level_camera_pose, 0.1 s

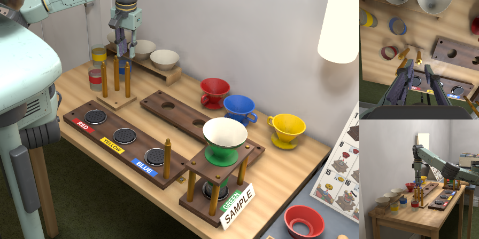R -131 708 1231, 0 100 0, 90 0 -43, 26. Base. Camera 906, 4 62 78, 100 -6 0
R467677558500600500590500457026 B500500500

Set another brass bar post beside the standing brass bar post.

R468686558500600500590500457026
